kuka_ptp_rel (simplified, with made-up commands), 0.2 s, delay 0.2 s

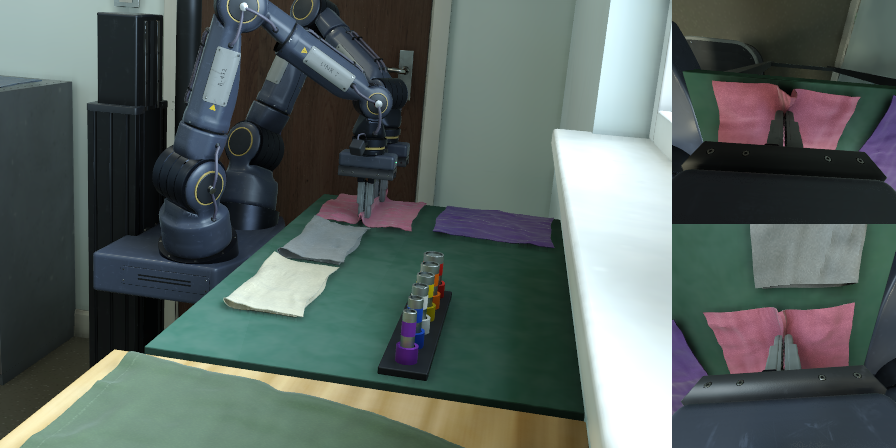R joints -60 29 -38 107 -1 58 -65, 381 -58 800, 0 1 -100, -100 0 0, 2. L joints -19 20 7 110 -23 61 -51, 384 102 800, 0 0 -100, 100 0 0, 2. Torso joints 312. Base. Camera 677 -1730 1206, -20 95 -25, 97 22 6

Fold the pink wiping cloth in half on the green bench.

R: PTP_REL {A1 -0.72, A2 -1.36, A3 -0.11, A4 -1.64, A5 -0.72, A6 2.93, A7 0.62}
R: GRIP(0.0)
L: PTP_REL {A1 -0.54, A2 -1.02, A3 0.45, A4 -1.74, A5 0.62, A6 3.03, A7 -0.23}
L: GRIP(4.3)
